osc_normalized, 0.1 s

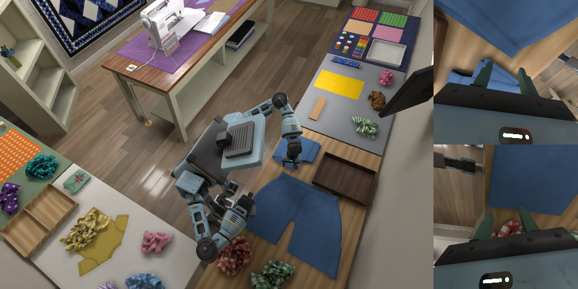R 363 -192 122, 0 1 -100, 94 34 1, 53. L 470 245 123, 0 0 -100, -94 -34 1, 53. Base. Camera 541 -633 1576, -33 46 -82, 87 49 -8

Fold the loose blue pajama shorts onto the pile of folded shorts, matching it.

[-0.023, -0.014, -0.044, 0.000, 0.000, -0.088, 0.08, 0.002, -0.019, -0.046, 0.000, 0.000, -0.090, 0.07, 0.000, 0.000, 0.000]
